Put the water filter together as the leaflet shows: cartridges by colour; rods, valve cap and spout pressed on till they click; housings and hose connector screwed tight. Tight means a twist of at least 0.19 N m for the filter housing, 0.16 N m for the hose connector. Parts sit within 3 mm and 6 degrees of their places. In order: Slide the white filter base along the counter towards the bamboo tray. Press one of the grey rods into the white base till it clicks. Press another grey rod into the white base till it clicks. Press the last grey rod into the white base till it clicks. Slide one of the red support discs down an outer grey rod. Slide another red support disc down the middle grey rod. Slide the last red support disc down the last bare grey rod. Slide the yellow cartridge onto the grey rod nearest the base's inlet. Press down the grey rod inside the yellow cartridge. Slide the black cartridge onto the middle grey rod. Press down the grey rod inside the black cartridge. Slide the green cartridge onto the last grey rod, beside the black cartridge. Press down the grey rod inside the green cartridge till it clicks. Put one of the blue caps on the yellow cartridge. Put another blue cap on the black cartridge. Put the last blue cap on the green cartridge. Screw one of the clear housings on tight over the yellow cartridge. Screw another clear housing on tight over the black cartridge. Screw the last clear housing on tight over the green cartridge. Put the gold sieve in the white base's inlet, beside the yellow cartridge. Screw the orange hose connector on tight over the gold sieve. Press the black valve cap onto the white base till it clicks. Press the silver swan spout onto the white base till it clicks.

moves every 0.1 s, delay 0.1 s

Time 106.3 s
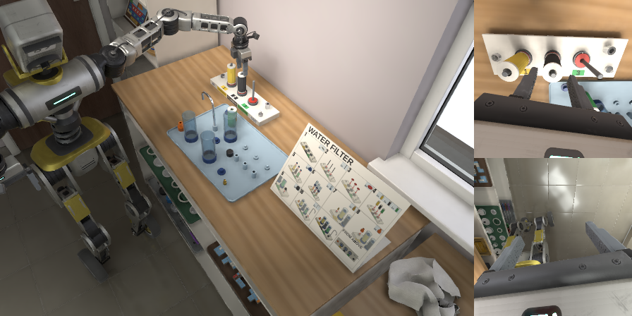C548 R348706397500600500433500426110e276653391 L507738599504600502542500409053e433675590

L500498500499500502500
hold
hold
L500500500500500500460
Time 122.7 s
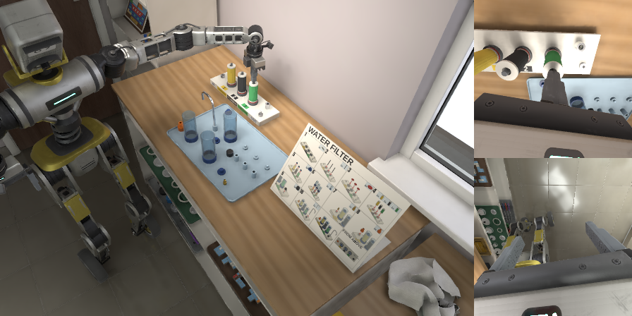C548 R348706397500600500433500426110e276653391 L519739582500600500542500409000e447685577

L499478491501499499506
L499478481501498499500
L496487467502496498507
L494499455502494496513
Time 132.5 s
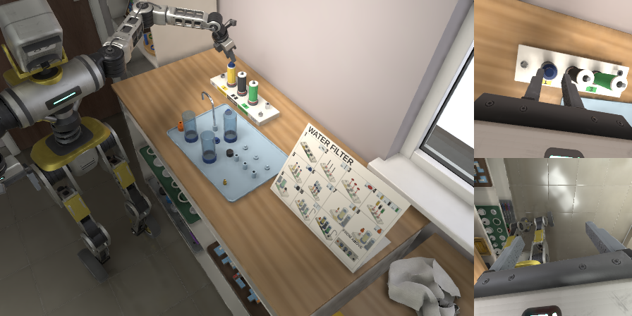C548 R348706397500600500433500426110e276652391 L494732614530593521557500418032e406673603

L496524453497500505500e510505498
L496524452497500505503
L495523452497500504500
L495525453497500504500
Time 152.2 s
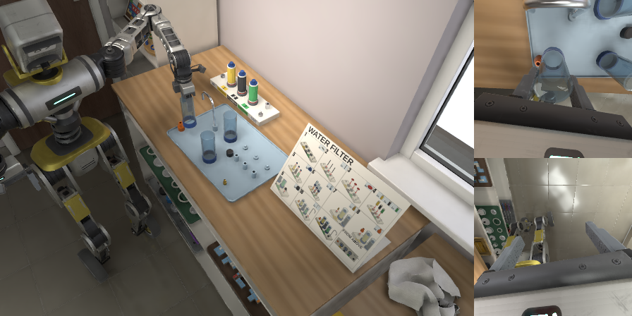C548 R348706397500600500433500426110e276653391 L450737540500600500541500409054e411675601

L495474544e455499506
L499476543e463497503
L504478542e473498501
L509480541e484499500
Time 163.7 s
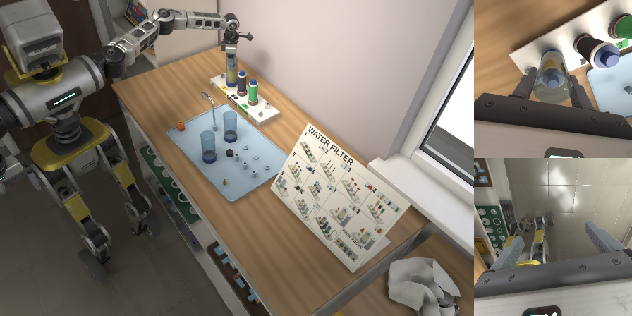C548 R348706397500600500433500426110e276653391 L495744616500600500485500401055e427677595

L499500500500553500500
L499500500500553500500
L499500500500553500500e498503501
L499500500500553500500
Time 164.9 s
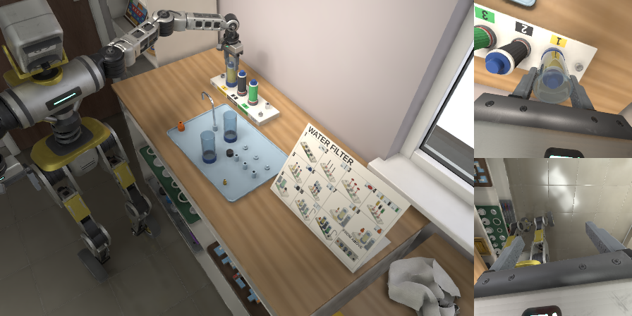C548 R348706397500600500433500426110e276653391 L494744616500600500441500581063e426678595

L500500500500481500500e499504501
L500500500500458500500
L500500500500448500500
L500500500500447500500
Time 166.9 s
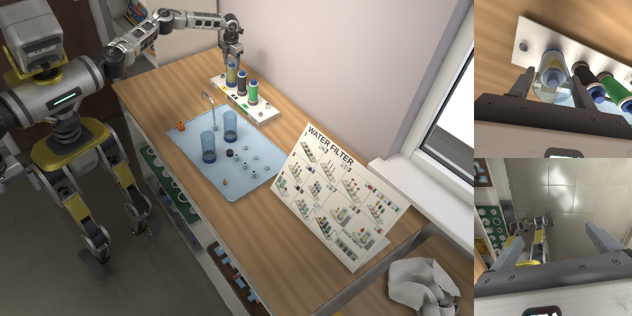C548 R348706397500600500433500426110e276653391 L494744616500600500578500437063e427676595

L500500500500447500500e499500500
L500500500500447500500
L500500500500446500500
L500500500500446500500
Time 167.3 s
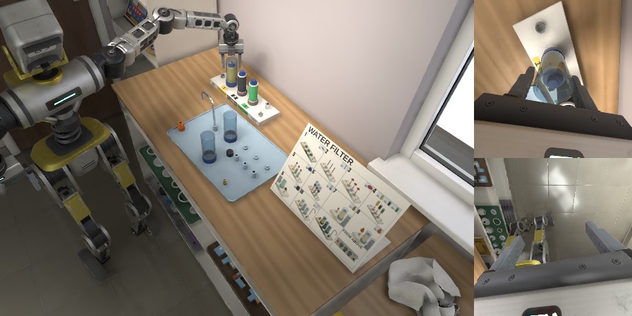C548 R348706397500600500433500426110e276653391 L494744616500600500599500512063e427675595

L500500500500447500500e501500500
L500500500500447500500
L500500500499447500500
L500500500500451500487
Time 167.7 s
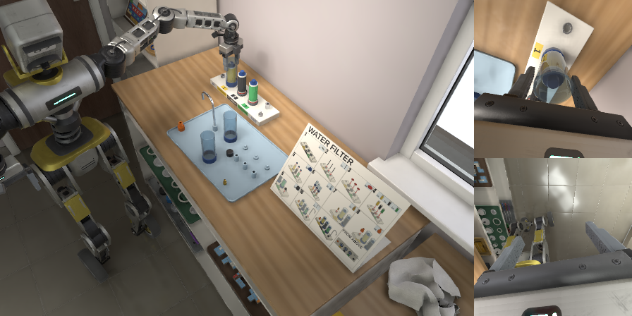C548 R348706397500600500433500426110e276653391 L494744616500600500560500580063e427675594

L500500500500470500500
L500500499500491500500
hold
hold
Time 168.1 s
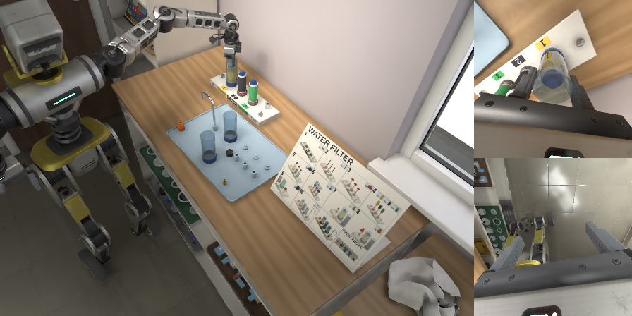C548 R348706397500600500433500426110e276653391 L494744616500600500518500598056e427674594

L500500500500501500494
hold
hold
L500500499500522500500
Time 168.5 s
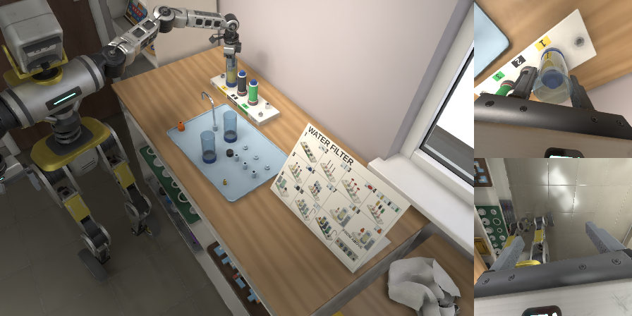C548 R348706397500600500433500426110e276653391 L494744616500600500519500598056e427674594

L500500499500544500500e499505502
L500500499500553500500
L500500499500553500500
L500500499500553500500
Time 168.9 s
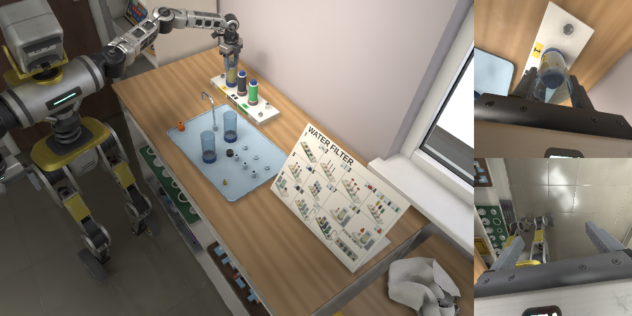C548 R348706397500600500433500426110e276653391 L494744617500600500572500569056e427675594

L500500499500554500500
L500500499500554500500
L499500499500554500500e500504502
L499500499500553500500
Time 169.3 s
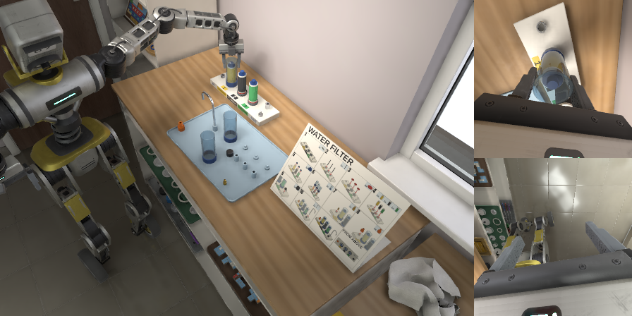C548 R348706397500600500433500426110e276653391 L495745617500600500600500497056e427675594

L499500499500553500500
L499500499500554500500
L499500499500554500500
L499500499500553500500e498504501
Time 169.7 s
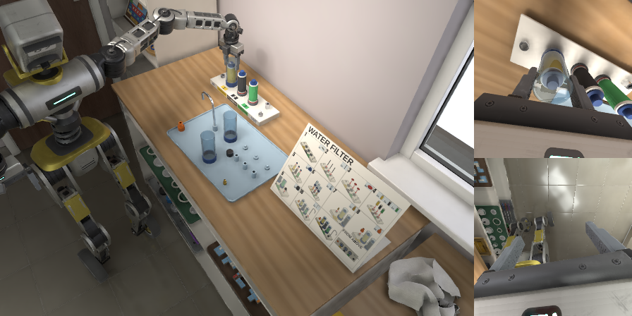C548 R348706397500600500433500426110e276653391 L495745617500600500568500427056e427676595

L499500499501553500500
L499500499501554500500
L498500500501554500500
L498500500501553500500
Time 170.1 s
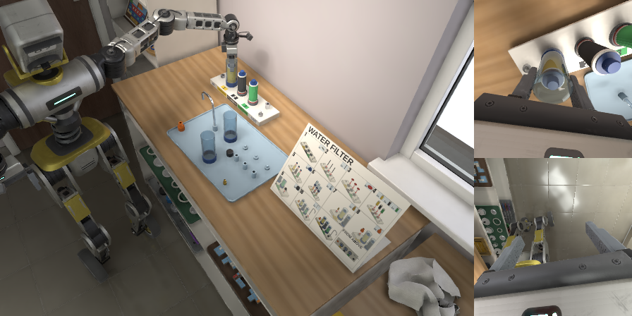C548 R348706397500600500433500426110e276653391 L495745616500600500495500400056e427677595

L499500500501553500500e497502501
L499500500501554500500
L499500500501554500500
L499500500500553500500
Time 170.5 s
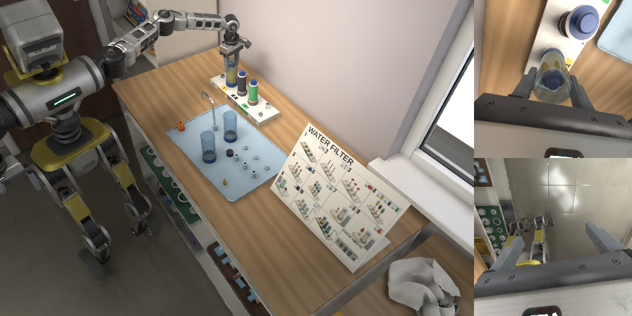C548 R348706397500600500433500426110e276653391 L495745616500600500425500433056e427678595

L499500500500553500500e497503501
L499500500500553500500
L499500500500553500500
L499500501500553499500
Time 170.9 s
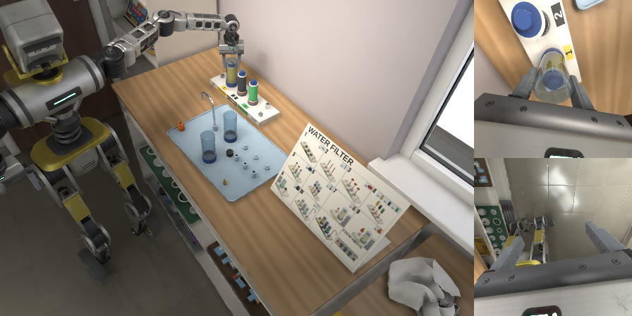C548 R348706397500600500433500426110e276653391 L494745616500600500400500507056e427678595

L500500500500553500500
L500500500500553500500e500504501
L500500500500550499510
L500500500500532500507
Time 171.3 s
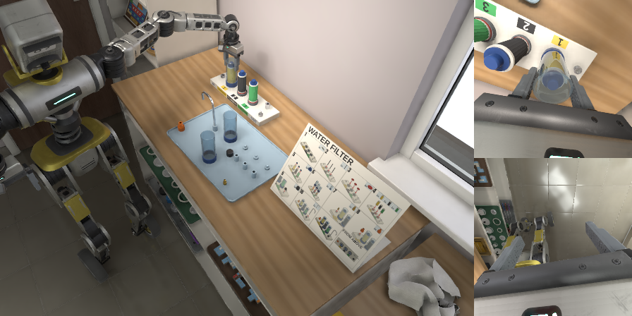C548 R348706397500600500433500426110e276653391 L494745616500600500435500576061e426679595

L500500500500510500500
L500500500500482500500
L500500501500458500500
L500500500500448500500
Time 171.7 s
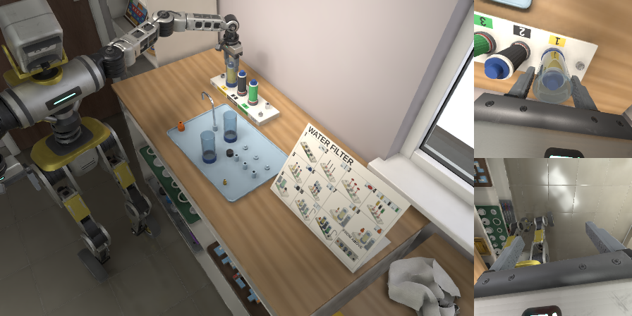C548 R348706397500600500433500426110e276653391 L494745616500600500434500575063e426679595

L500500500500447500500
L500500500500447500500e498501500
L500500500500446500500
L500500500500446500500
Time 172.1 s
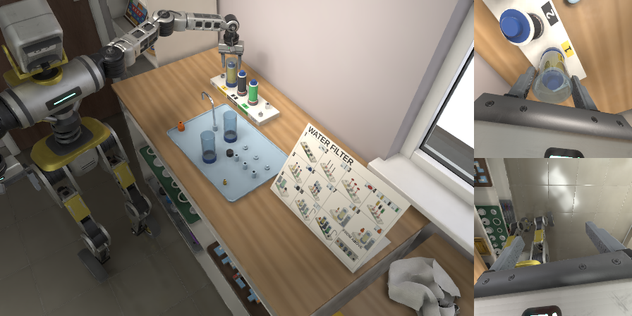C548 R348706397500600500433500426110e276653391 L494745616500600500400500505063e427678595

L500500500500447500500
L500500500500447499500
L500500500500446499500e499502502
L500500500500446500500
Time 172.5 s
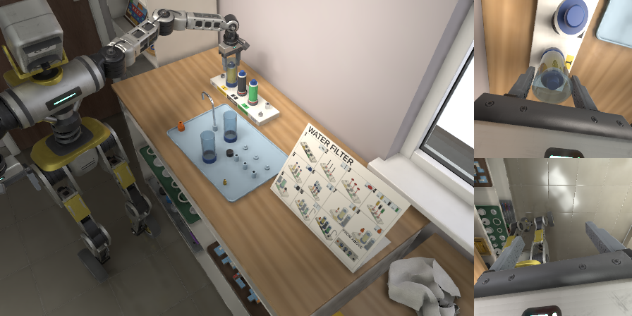C548 R348706397500600500433500426110e276653391 L494745616500600500427500431063e427677595

L500500500500447500500
L500500500500447500500
L500500500500447500500
L500500500500447500500
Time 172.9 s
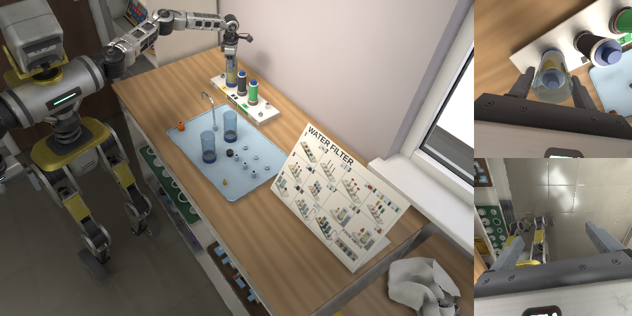C548 R348706397500600500433500426110e276653391 L494745616500600500499500400063e426677595

L500500500500446500500e501499500
L500500500500446500500
L500500500500447500500
L500500500500447500500e500500500
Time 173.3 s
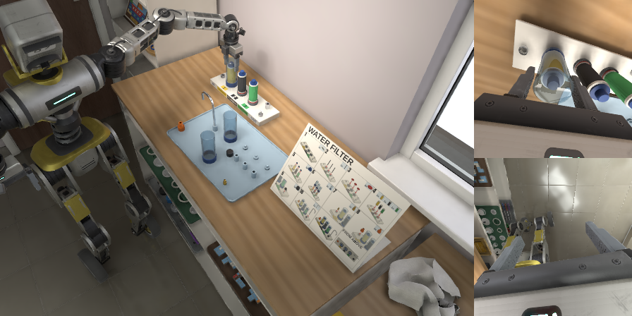C548 R348706397500600500433500426110e276653391 L494745616500600500571500430063e427676595

L500500500500447500500
L500500500500446500500
L500500500500446500500
L500500499500447500500e500499500
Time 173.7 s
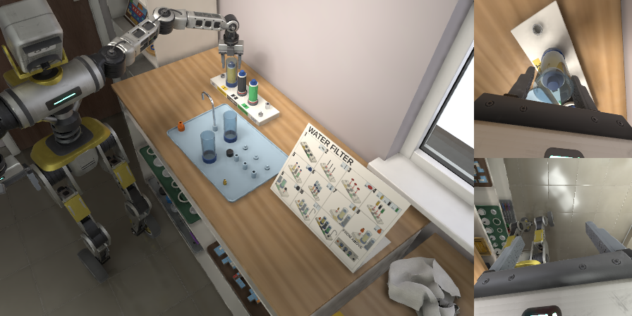C548 R348706397500600500433500426110e276653391 L494745616500600500600500503063e427676594

L500500500500447500500
L500500500500447500500
L500500500500447500500
L500500500500446500500e500501500
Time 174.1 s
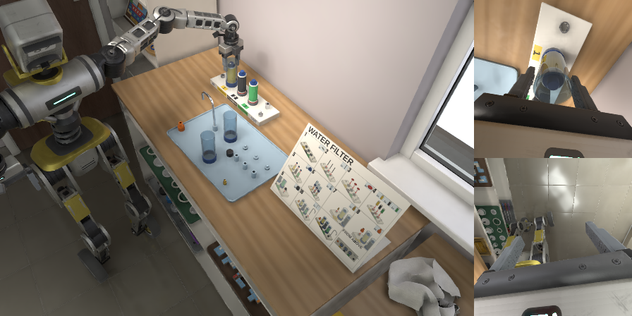C548 R348706397500600500433500426110e276653391 L494745616500600500568500573063e427675594

L500500500500450500488
L500500500500470500500
L500500500500492500500
hold
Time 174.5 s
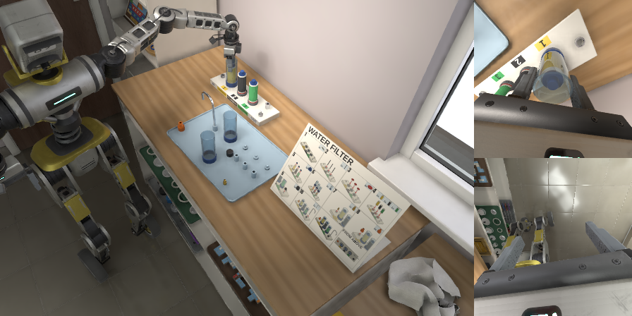C548 R348706397500600500433500426110e276653391 L494745616500600500518500598056e427675594

L500500500500501500494
hold
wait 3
L500500499500522500500
L500500499500545500500
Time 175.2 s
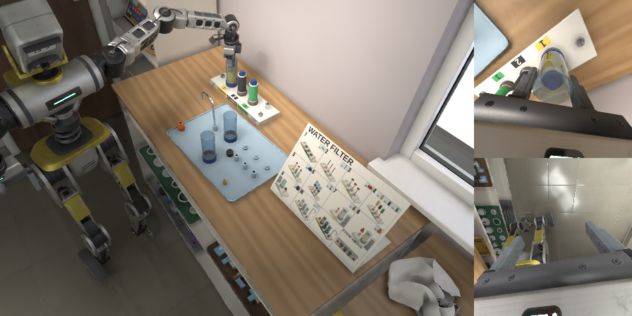C548 R348706397500600500433500426110e276653391 L494745616500600500523500597055e428675594

L500500499500553500500
L500500499500553500500
L500500499500553500500e499503501
L500500499500554500500
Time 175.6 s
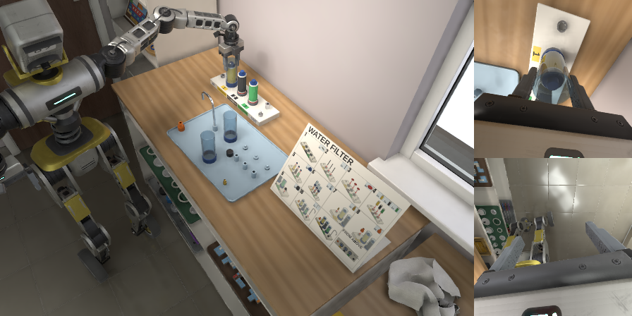C548 R348706397500600500433500426110e276653391 L494745617500600500585500553055e427675594

L499500499500554500500
L499500499500554500500
L499500499500554500500e500504502
L499500499500553500500
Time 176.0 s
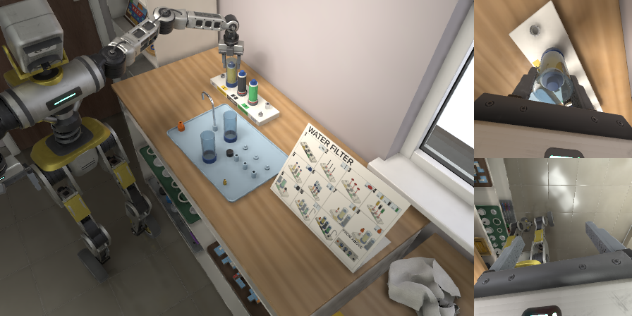C548 R348706397500600500433500426110e276653391 L495745617500600500597500476055e427675594

L499500499500553500500
L499500499500554500500
L499500499500554500500
L499500499500553500500e498503501
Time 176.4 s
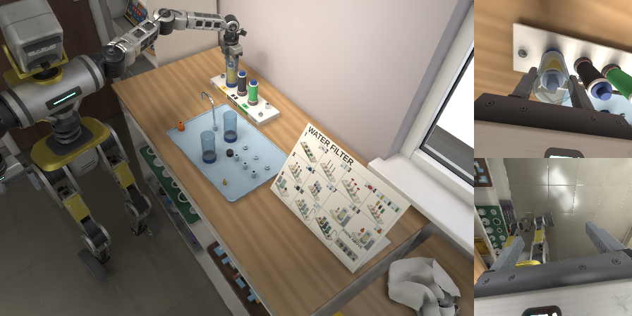C548 R348706397500600500433500426110e276653391 L495746616500600500550500413055e427676595

L499500500500553500500
L499500500500554500500
L499500500500554500500
L499500500500553500500e498503501
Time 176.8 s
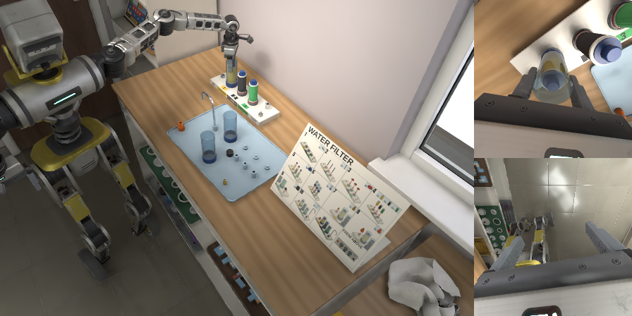C548 R348706397500600500433500426110e276653391 L495746616500600500472500404055e427677595

L499500500500553500500
L499500500500554500500
L499500500500554500500
L499500500500553500500
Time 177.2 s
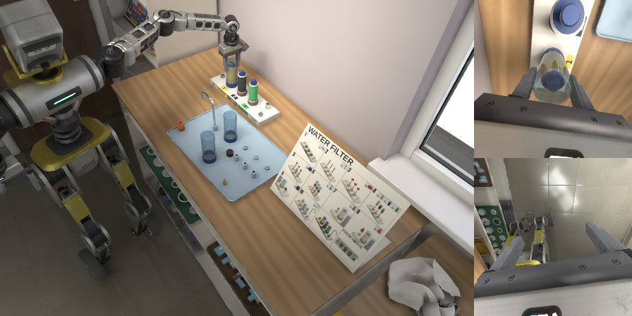C548 R348706397500600500433500426110e276653391 L495746616500600500412500453055e427678595

L499500500500553500500e497503501
L499500500500553500500
L499500500500554500500
L500500500500550500500
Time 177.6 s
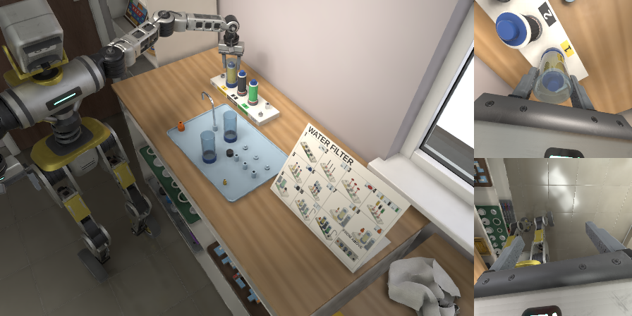C548 R348706397500600500433500426110e276653391 L494746616500600500405500530055e427679595

L500500500500531500500
L500500500500512500500
hold
hold
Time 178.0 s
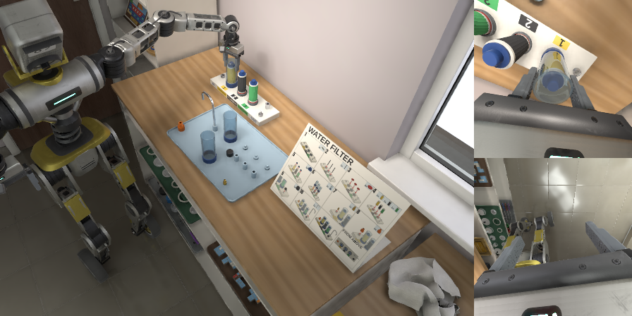C548 R348706397500600500433500426110e276653391 L494746616500600500423500563055e427679595

L500500500500506500500
L500500500500511500500
L500500500500509500500
hold
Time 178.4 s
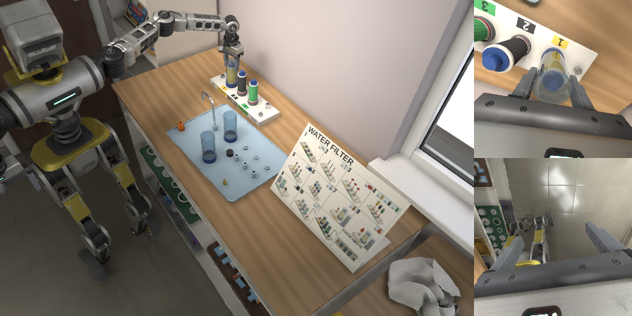C548 R348706397500600500433500426110e276653391 L494746616500600500428500570055e427679595

hold
L500500500500507500500
L500500500500512500500
L500500500500509500500
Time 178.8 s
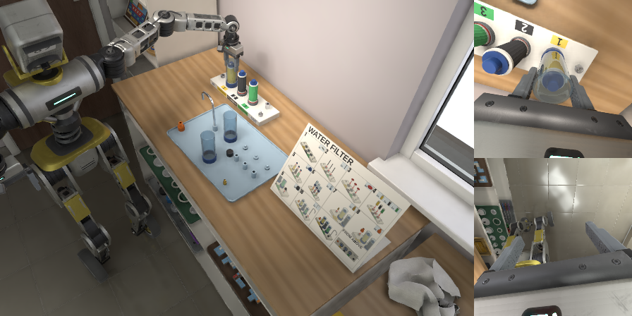C548 R348706397500600500433500426110e276653391 L494746616500600500433500575055e427679595

hold
hold
L500500500500503500512
hold
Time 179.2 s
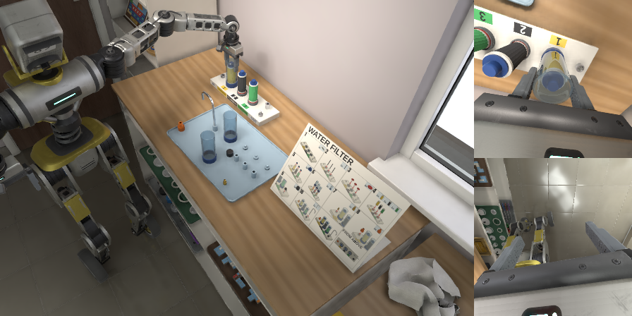C548 R348706397500600500433500426110e276653391 L494746616500600500436500577058e427679595

hold
hold
L500500500500496500500
L500500500500477500500e497504501
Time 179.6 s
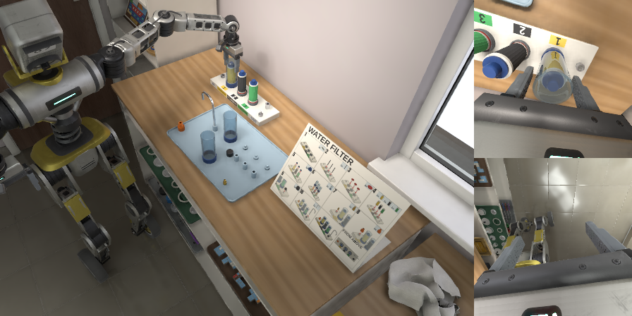C548 R348706397500600500433500426110e276653391 L494746616500600500437500578068e427679595

L500500500500456500500
L500500500500447500500
L500498500500449500500
L500491500500468499500
